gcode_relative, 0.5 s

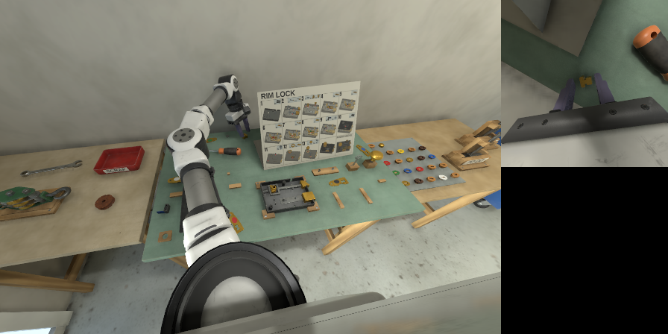R 894 -98 39, -15 -25 -96, -66 75 -9, 37. Base. Head -10 50. Camera 246 -13 550, 63 -11 -77, -17 -99 0

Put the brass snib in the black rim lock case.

G91 G1 X0.3 Y0.2 Z-9.6 A0.0 B0.0 C0.0 S0.0
